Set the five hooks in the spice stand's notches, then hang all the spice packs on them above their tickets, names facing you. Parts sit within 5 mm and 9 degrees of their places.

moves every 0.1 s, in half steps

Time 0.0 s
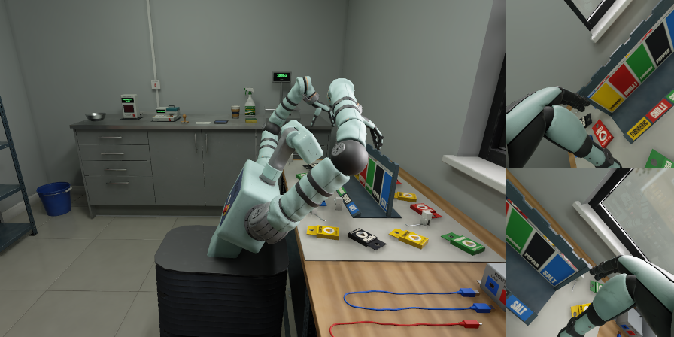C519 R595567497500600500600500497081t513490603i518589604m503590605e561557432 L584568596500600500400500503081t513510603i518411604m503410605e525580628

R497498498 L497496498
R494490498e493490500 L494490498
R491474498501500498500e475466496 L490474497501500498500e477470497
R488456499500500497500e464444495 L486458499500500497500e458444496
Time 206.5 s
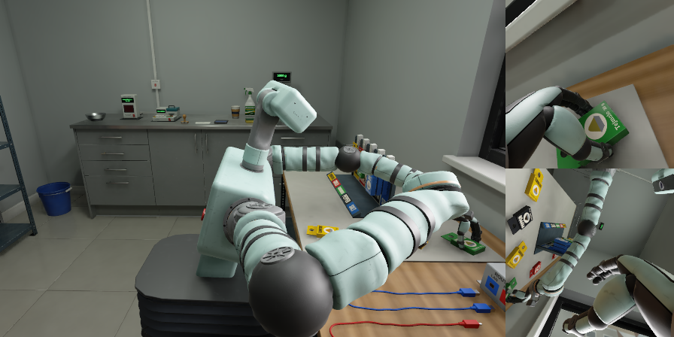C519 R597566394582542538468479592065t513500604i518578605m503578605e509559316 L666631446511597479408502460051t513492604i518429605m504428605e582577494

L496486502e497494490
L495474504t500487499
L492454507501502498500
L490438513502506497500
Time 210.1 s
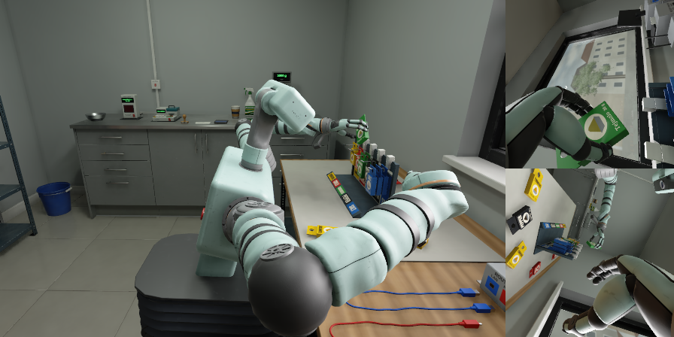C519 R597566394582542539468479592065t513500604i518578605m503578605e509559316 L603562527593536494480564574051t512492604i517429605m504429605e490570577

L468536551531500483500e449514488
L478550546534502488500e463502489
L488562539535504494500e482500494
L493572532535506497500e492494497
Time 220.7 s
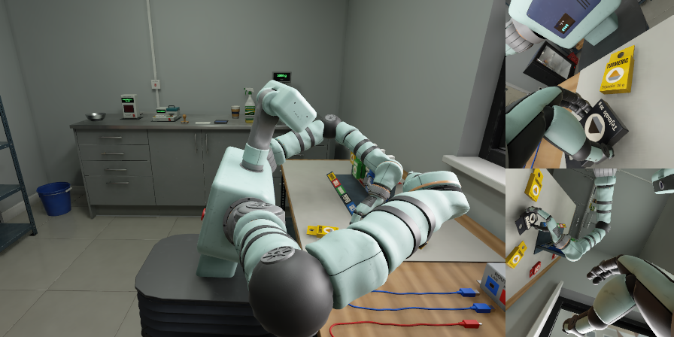C519 R597566394582542539468478592065t513500604i518578605m503578605e509559316 L587625459501600496582502557051t513494605i518431605m503430605e573556531

L443472519471498498500
L436478521467496497500
L435480523465496496500
L442480523465496493500
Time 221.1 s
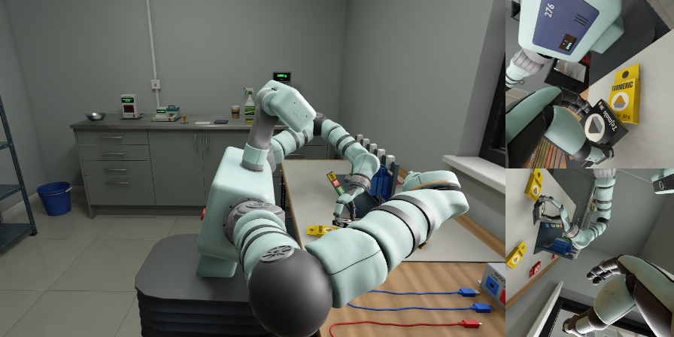C519 R597566394582542539468479592065t513500604i518578605m503578605e509559316 L574620463504596473581513557051t512494605i518431605m503430605e563558548

L453480525463494492500
L468480526464492490500
L481478528466492489500
L497474530467490487500
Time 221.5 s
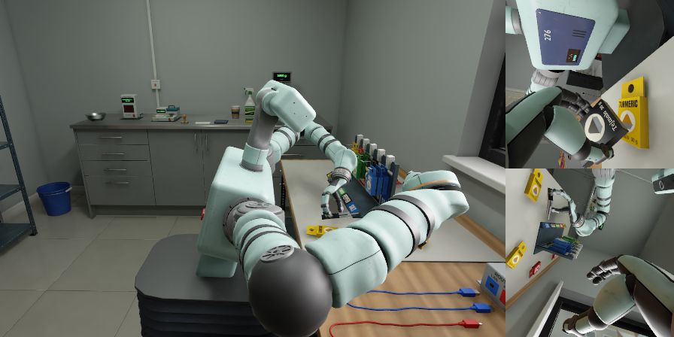C519 R597566394582542539468479592065t513500604i518578605m503578605e509559316 L567615467514585449579522557051t512494605i518431605m503430605e549562563

L508470532468490486500
L516468532469488484500
L524468531471486483500
L527470531471484483500
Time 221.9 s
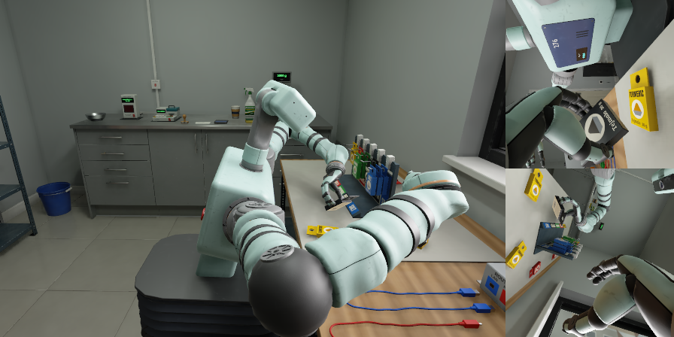C519 R597566394582542539468479592065t513500604i518578605m503578605e509559316 L571608474529568433577525559051t512494605i518431605m503430605e536565572

L530470530473484482500
L530474530476480482500
L530478533476476482500
L529484537478474483500
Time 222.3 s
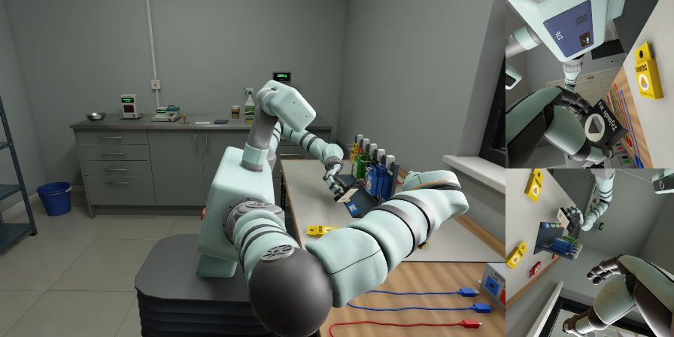C519 R597566394582542539468479592065t513500604i518578605m503578605e509559316 L579602480548549427571528565051t512494605i518431605m503430605e526564575

L530492540482474484500
L527498543486472482500
L523500545487470480500
L518502549489468481500
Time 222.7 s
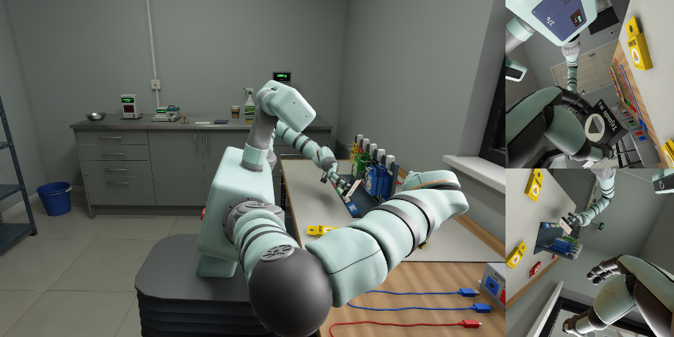C519 R597566394582542538468479592065t513500604i518578605m503578605e509559316 L586601490568533435559527576051t512494605i518431605m503430605e517563577

L514502551492468481500
L510502553496468479500
L509502554499468482500
L509502554502468481500e464498500
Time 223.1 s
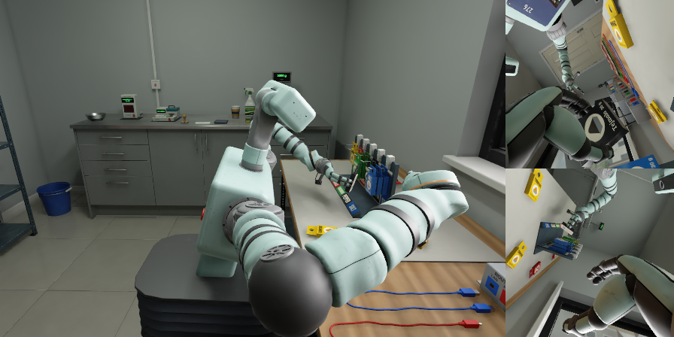C519 R597566394582542538468479592065t513500604i518578605m503578605e509559316 L589602501584521450545524586051t512494605i518431605m503430605e508561577

L511502554505468481500
L513502555509470482500
L515504557511470483500
L515502557512468484500
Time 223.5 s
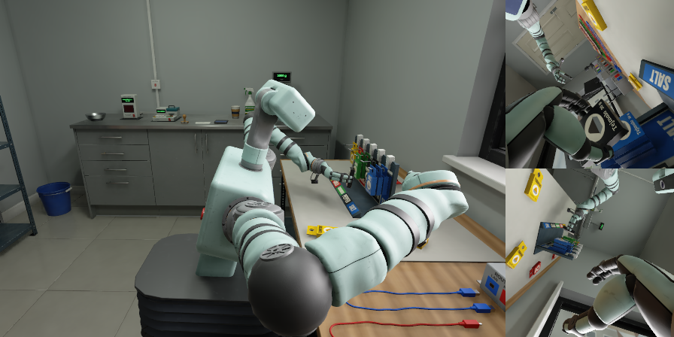C519 R597566394582542538468479592065t513500604i518578605m503578605e509559316 L593603516596509475524514596051t512494605i518431605m503430605e501560576

L516500555515470484500
L519500547515474487500
L522502537512480491500
L522502524508488493500
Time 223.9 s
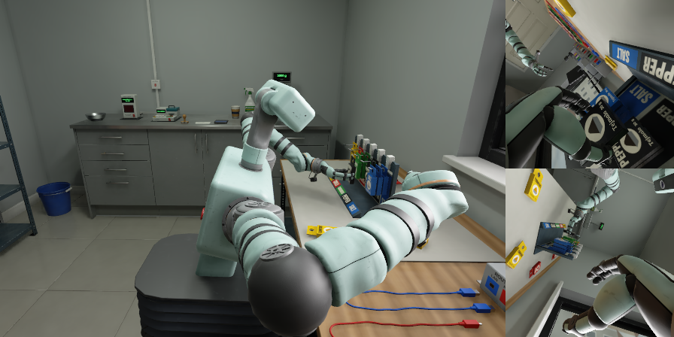C519 R596566394582542538468479592065t513500604i518578605m503578605e509559316 L598604527600501494506502600051t512494605i518431605m503430605e499561576

L517500513505494496500
L509498504501496498500
Lt502487499i499508499m501505499
hold
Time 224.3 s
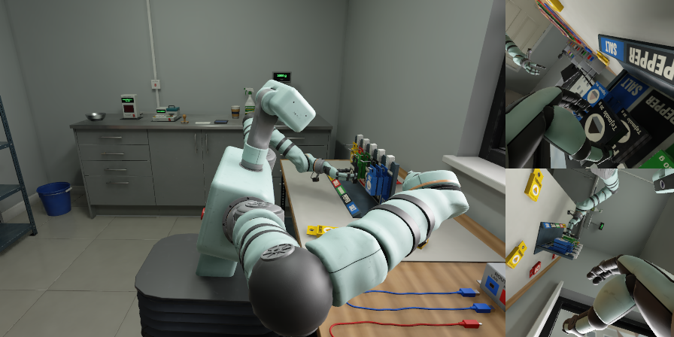C519 R597566394582542538468479592065t513500604i518578605m503578605e509559316 L601604529600500498502500600051t513494605i518431605m504430605e501561577

hold
hold
hold
hold
L497496498
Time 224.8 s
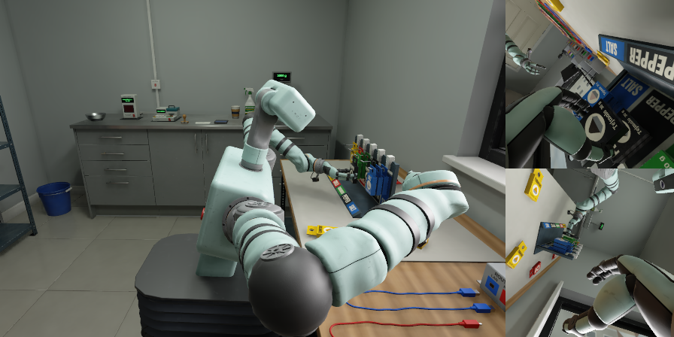C519 R597566394582542538468479592065t513500604i518578605m503578605e509559316 L601604529600500498502500600051t514494605i517431605m504430605e501561577

Lt499487499i499508500m500504500
hold
hold
L501498498
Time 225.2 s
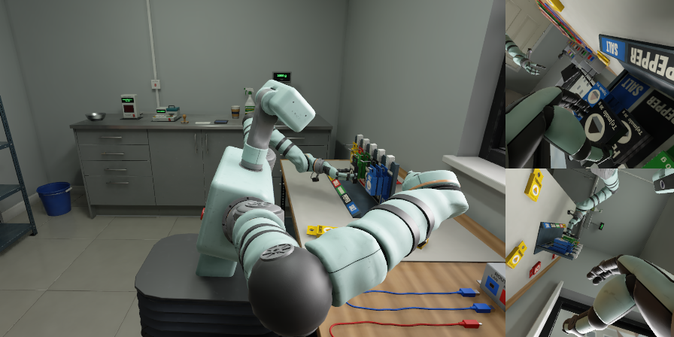C519 R597566394582542538468479592065t513500604i518578605m503578605e509559316 L600604528600500498502500600051t513493604i517430605m504430605e501561577

L507498498503500500500
L512498497
L517498498503500500500
L521498499
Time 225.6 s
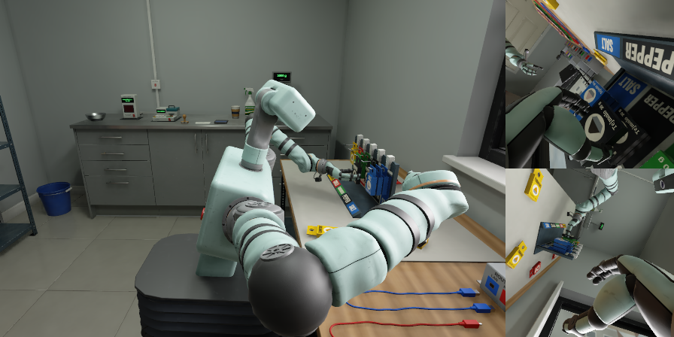C519 R597566394582542538468479592065t513500604i518578605m503578605e509559316 L604604528600500497503498600051t513493604i517430605m504430605e504562577

L524500498
L521502499
L518502499
L513502500
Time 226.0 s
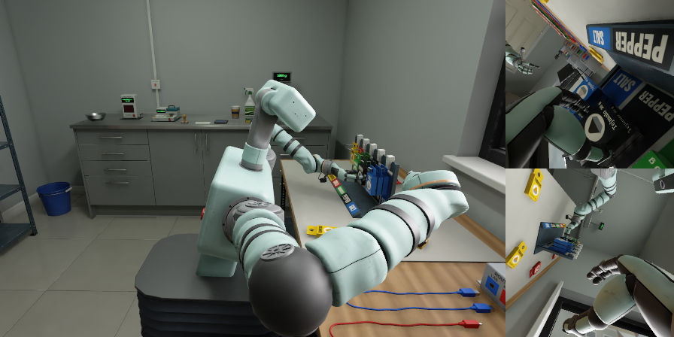C519 R597566394582542538468479592065t513500604i518578605m503578605e509559316 L609605528600500497503498600051t513493604i517430605m504430605e509563577

L508502499t500491500i500506500m500504500
L503502500t500497500i500502500m500501500
L500504500t500501500i500499500m500499500
Lt500501500
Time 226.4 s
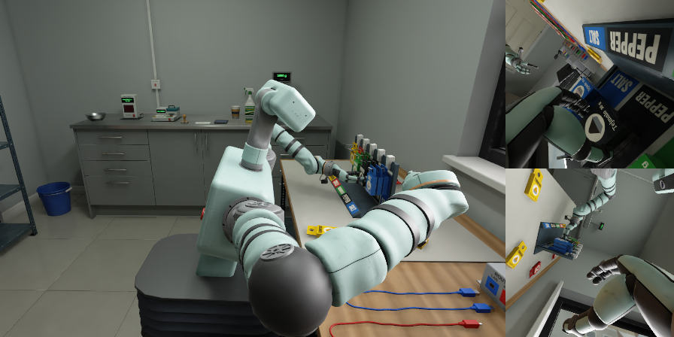C519 R597566394582542538468479592065t513500604i518578605m503578605e509559316 L610607528600500497503498600054t513495604i517429605m504429606e511563577

Lt500501500i500498500m500498500
Lt500502500i500498500m500497500
Lt500505500i500494500m500494500
Li500494500m500494500
Lt500503500
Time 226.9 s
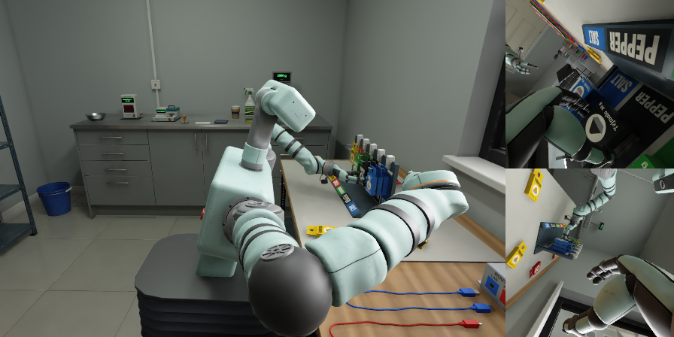C519 R597566394582542538468479592065t513500604i518578605m503578605e509559316 L610607528600500498502498600063t513499605i517424606m504423606e511563577

L496496499
L487498500i501499500
L477498500
L463496499501502498500
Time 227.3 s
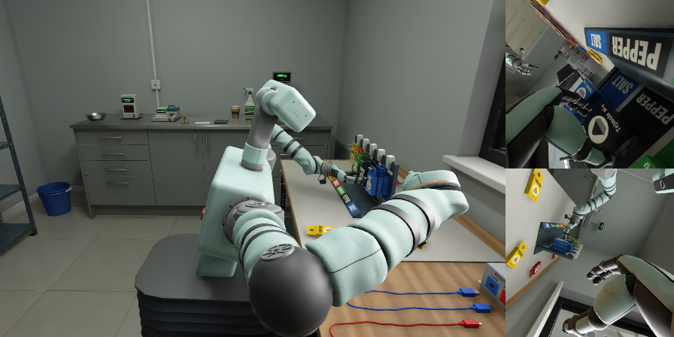C519 R597566394582542538468479592065t513500604i518578605m503578605e509559316 L608607528600500498502498600066t513500605i518422606m504422606e509563577

L452496494504504495500
L454498485509510492500
L460498477514518488500t500502500i500497500m500497500
L467498470517522485500
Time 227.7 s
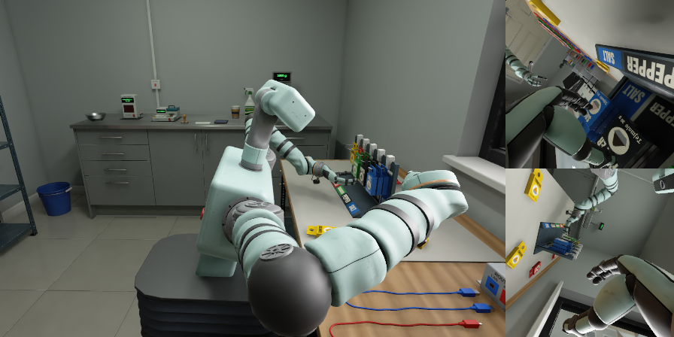C519 R596566394582542538468479592065t513500604i518578605m503578605e509559316 L598607524599494490510491599067t513501605i518421606m504421606e503561577

L476496466519526482500
L481496465520526480500
L481498465520526480500
L484498465521526483500
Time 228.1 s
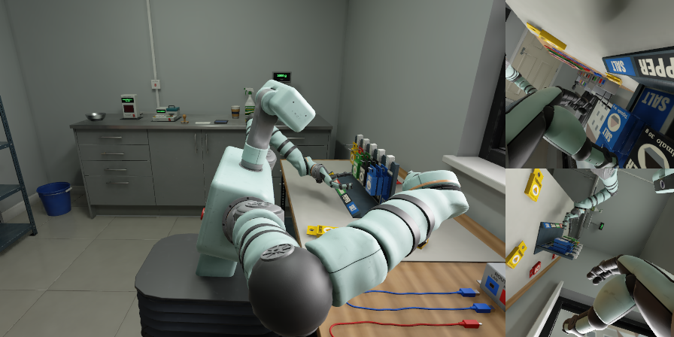C519 R597566394582542538468479592065t513500604i518578605m503578605e509559316 L594606516594483470526475593071t513502604i518418606m504419606e505561577

L487496465521526483500
L486496466522524481500
L483496467522524481500
L480496470522524481500
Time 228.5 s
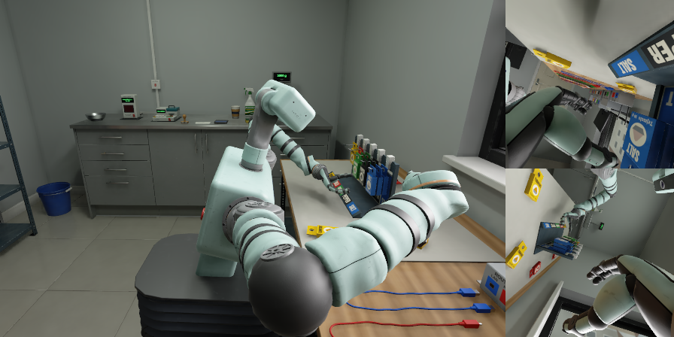C519 R597566394582542538468479592065t513500604i518578605m503578605e509559316 L590606508584478450537456581071t513502604i518418606m504419606e508562577

L479496471522524481500
L477496470522524481500
L477494470521524483500
L477494470522524481500
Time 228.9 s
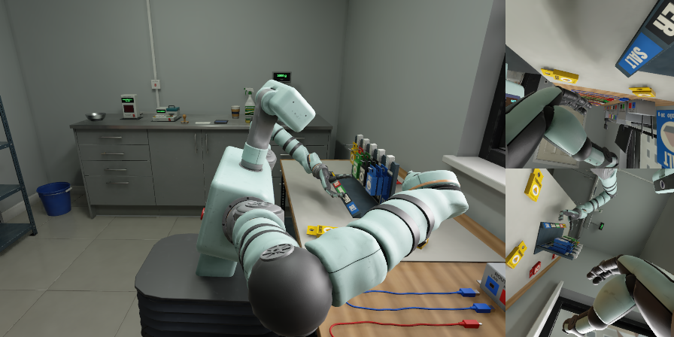C519 R597566394582542538468479592065t513500604i518578605m503578605e509559316 L585606501570477432544438565071t513502604i518418606m504419606e509562577

L479494469523524483500
L482494468523524483500
L483494469523522483500
L487494467523522483500
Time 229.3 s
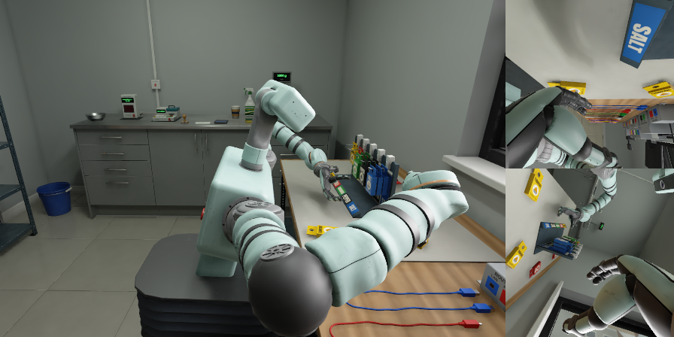C519 R597566394582542538468479592065t513500604i518578605m503578605e509559316 L581605494553483417544422545071t513502604i518418606m504419606e511561577

L490494467523522483500
L496494469526522482500
L500492470526522482500
L505492474525520484500
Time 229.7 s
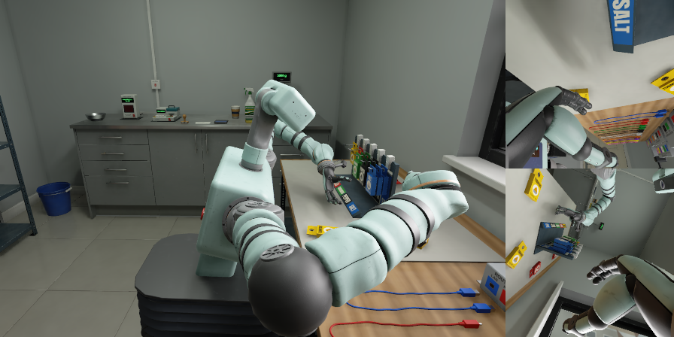C519 R597566394582542538468479592065t513500604i518578605m503578605e509559316 L580605486537493407538410521071t513502604i518418606m504419606e518562576

L509494474525520484500
L514496475526520482500
L518494476526520482500e555498484
L521494479526520482500
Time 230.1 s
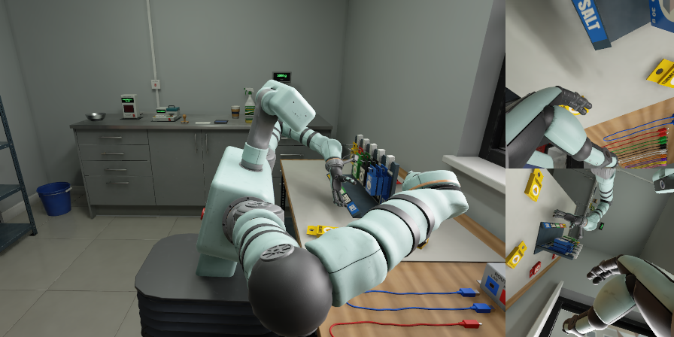C519 R597566394582542538468479592065t513500604i518578605m503578605e509559316 L582605481524506403529404501071t513502604i518418606m504419606e528563574

L526496479528518483500
L529498482528518483500
L532498482526518482500
L535500481526518482500
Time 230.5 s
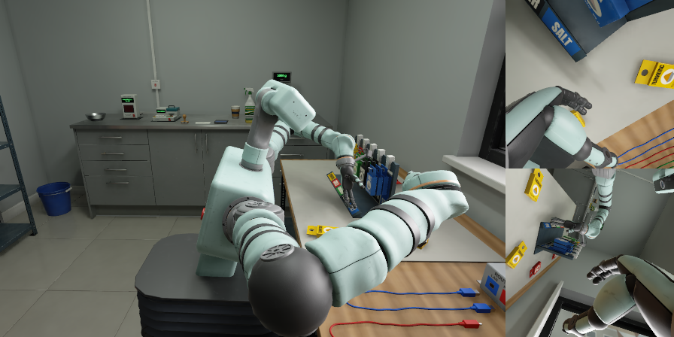C519 R597566394582542538468479592065t513500604i518578605m503578605e509559316 L589605477510527404514404475071t513502604i518418606m504419606e540562569

L536500482529518482500
L536500482529516482500
L539502482528516483500
L538504484528516483500e548478451
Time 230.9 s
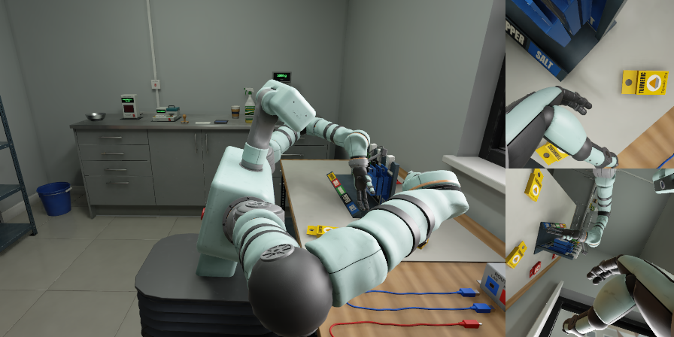C519 R597566394582542538468479592065t513500604i518578605m503578605e509559316 L598607473502546411497411454071t513502604i518418606m504419606e552560560

L539502485528516483500e545478448
L538500484528516483500
L538502484531516483500
L538502484529516482500
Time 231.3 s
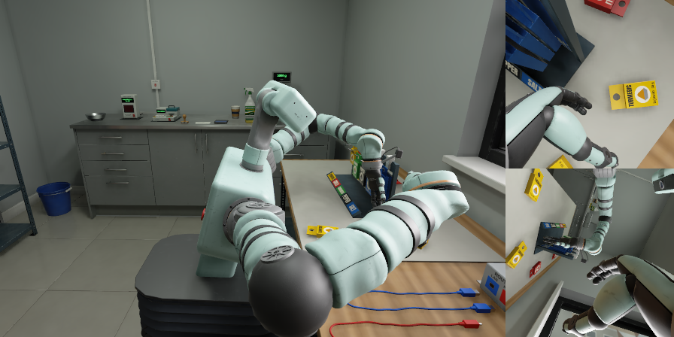C519 R597566394582542538468479592065t513500604i518578605m503578605e509559316 L607608470498564424480425437071t513502604i518418606m504419606e561555549

L537502485529518482500
L535502484528518483500
L533502483528516483500
L533504483527516481500
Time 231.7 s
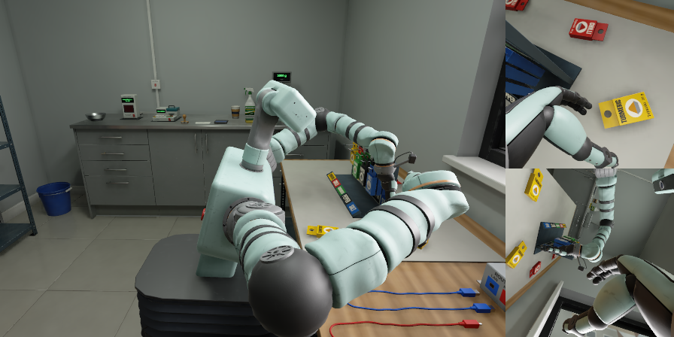C519 R597566394582542538468479592065t513500604i518578605m503578605e509559316 L615610466497580440462443427071t513502604i518418606m504419606e567551538

L531504483527518481500
L527506481527518481500
L526506479527516481500
L521506479526516479500
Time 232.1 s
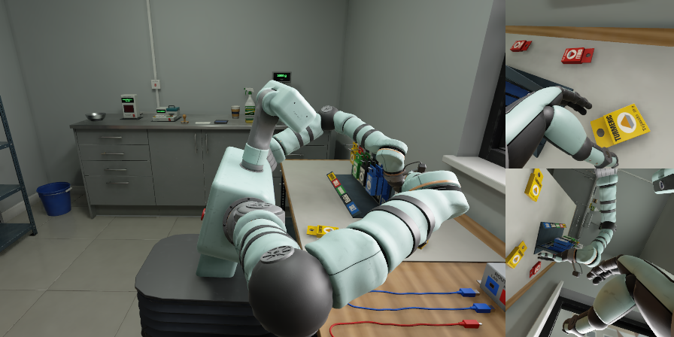C519 R597566394582542538468479592065t513500604i518578605m503578605e509559316 L622612462502591458446466423071t513502604i518418606m504419606e571548525

L520508477526518479500
L517510475526520479500
L515512474525518481500
L511518476521516483500
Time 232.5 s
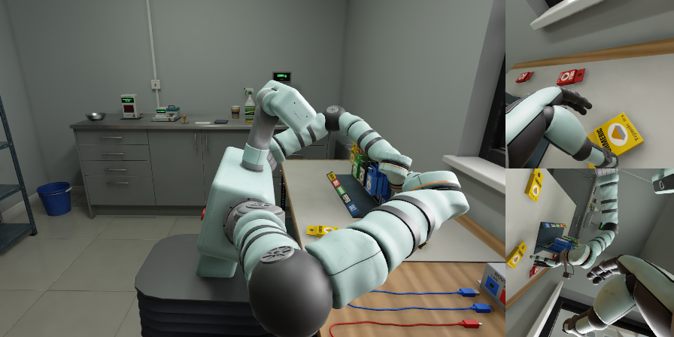C519 R597566394582542538468479592065t513500604i518578605m503578605e509559316 L627615457511596476432489428071t513502604i518418606m504419606e573546514

L507522480517514485500
L503522490510508490500
L501516496505504494500
L498508499
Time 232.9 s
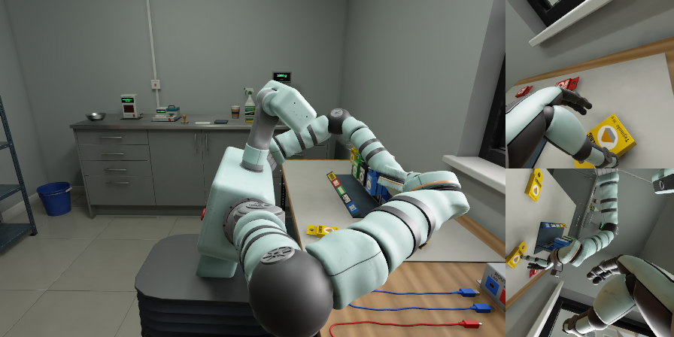C519 R597566394582542538468479592065t513500604i518578605m503578605e509559316 L629620454517597483426501432071t513502604i518418606m504419606e574548508

hold
hold
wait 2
L498498503
L498498506
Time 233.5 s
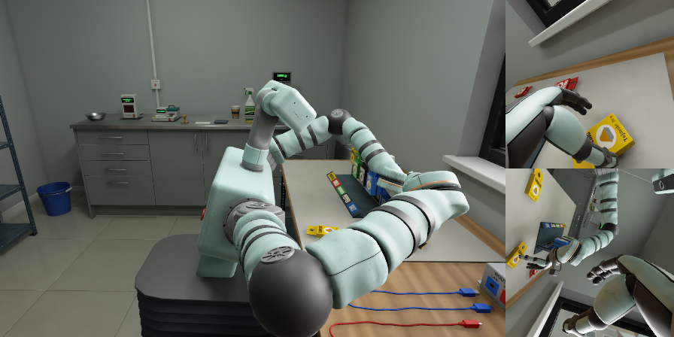C519 R597566394582542538468479592065t513500604i518578605m503578605e509559316 L629621454517597483426502433071t513502604i518418606m504419606e574548507

hold
hold
hold
L499502502
L499512502
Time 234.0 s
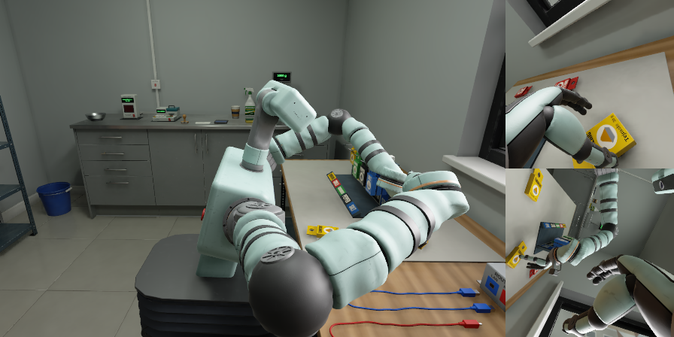C519 R597566394582542538468479592065t513500604i518578605m503578605e509559316 L629621454517597483426502433071t513502604i518418606m504419606e574548508

L499522502
L499530502t500497500i500502500m500502500
L498530503t500495500i500504500m500504500
L498524503t500495500i500504500m500505500
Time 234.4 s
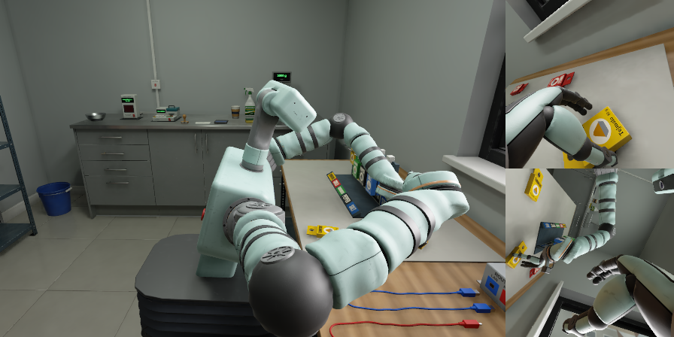C519 R597566394582542538468479592065t513500604i518578605m503578605e509559316 L629628454517597483426502432067t513500605i518421606m504420606e576552507

L498516503t500495500i500504500m500505500
L499508502t500495500i500504500m500505500
Lt500495500i500504500m500505500
Lt500496500i500504500m500505500
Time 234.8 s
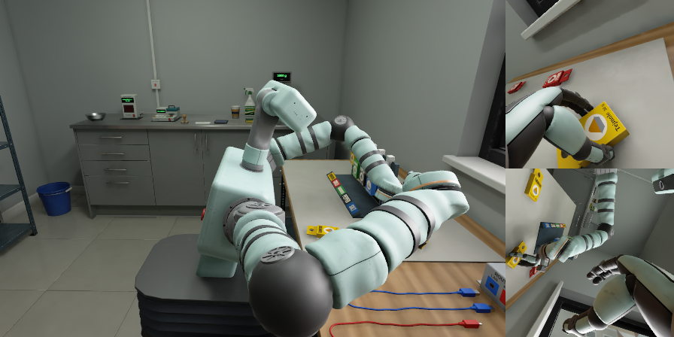C519 R597566394582542538468479592065t513500604i518578605m503578605e509559316 L629630454517597483426502433056t513494605i518425606m504426606e577553506

Lt500496500i500504500m500505500
Lt500501500i500504500m500500499
Lt500499500i499500500m500500499
Lt500494500i500502500m500502500
Lt500488500i500505500m500504500
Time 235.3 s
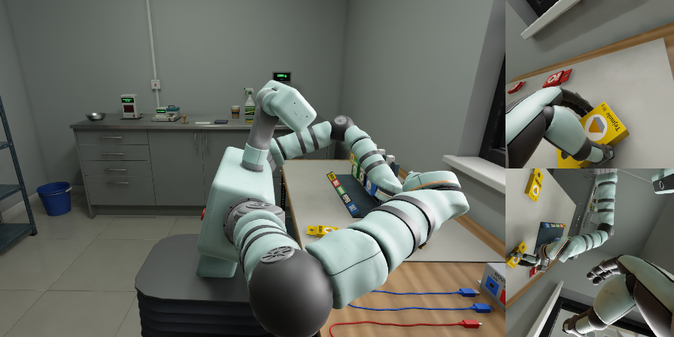C519 R597566394582542538468479592065t513500604i518578605m503578605e509559316 L629630454517597483426502433053t513493605i518428605m504428605e577553506

Lt500486499i500507500m500505500
hold
L496488502i500508500m500506499
L496476502
L494464508497496500500
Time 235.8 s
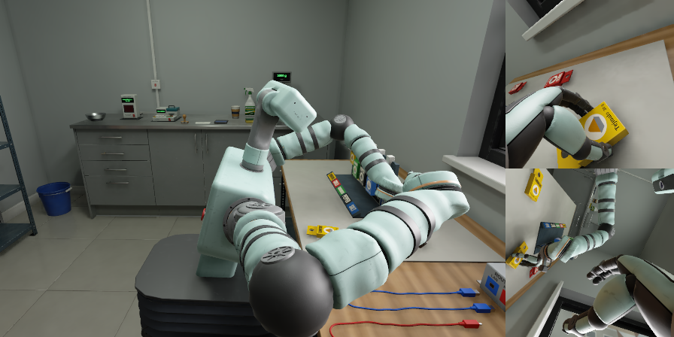C519 R597566394582542538468479592065t513500604i518578605m503578605e509559316 L629628454517597483426502432051t513492605i518428606m504428605e576552507

L492458514494492505500
L486462525488486509500
L482466534483480509500
L475472539479476511500
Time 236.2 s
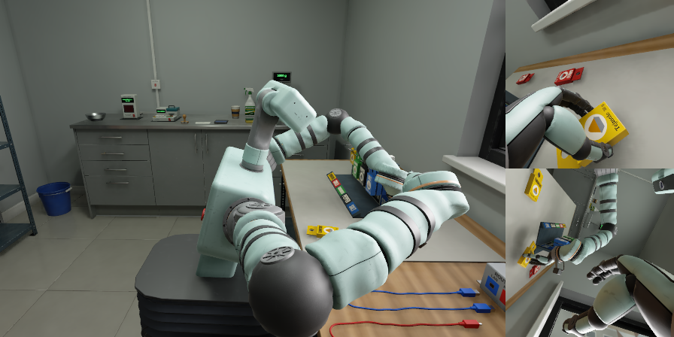C519 R597566394582542539468478592065t513500604i518578605m503578605e509559316 L626621459515596477434492425051t513492605i518429606m504428605e574548514

L472478539477474513500
L466482537479474514500
L462482534477474513500
L462482534476474515500
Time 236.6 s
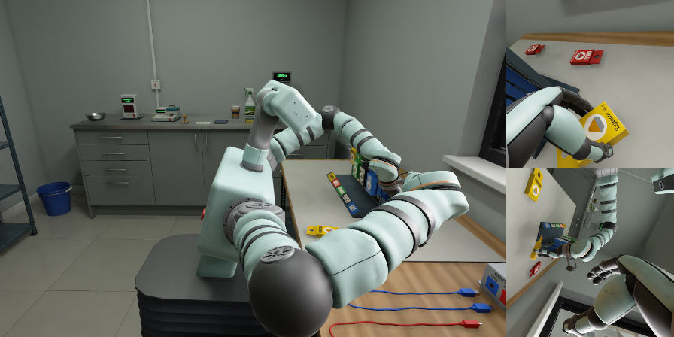C519 R597566394582542539468478592065t513500604i518578605m503578605e509559316 L619617466512592463451473417051t513492605i518429606m504428605e570547526

L462482534476474515500
L460484532477474513500
L460484532476474512500
L460484532475474513500
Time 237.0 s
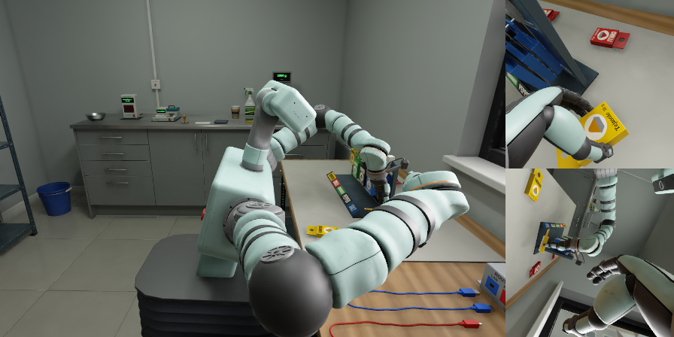C519 R597566394582542539468478592065t513500604i518578605m503578605e509559316 L612614472512586451469456416051t513492605i518429606m504428605e565548539

L460484532475474513500
L462484534475476513500
L463484535475476513500
L464484533475476513500
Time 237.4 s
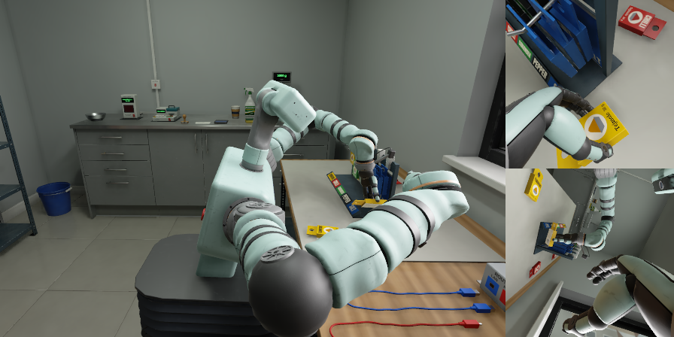C519 R597566394582542539468479592065t513500604i518578605m503578605e509559316 L603610479516575436492436423051t513492605i518429606m504428605e557551552

L467482533476476512500t502488499
L469482537475476513500
L471480538475476513500
L474480538475476513500
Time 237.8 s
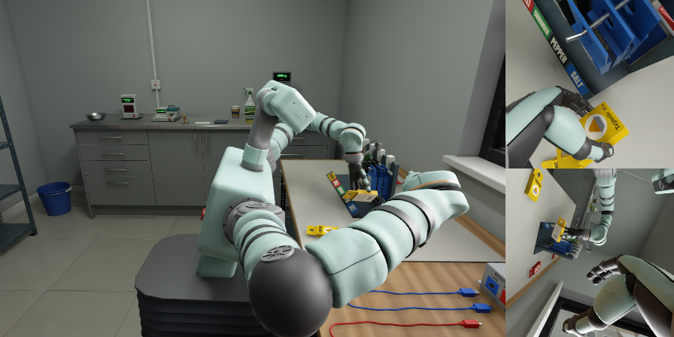C519 R597566394582542539468479592065t513500604i518578605m503578605e509559316 L596606486522563426512423438051t514492605i518429606m504429605e546555563

L478480539476476515500
L481482541476476515500
L483484542476476515500
L483486545476476515500
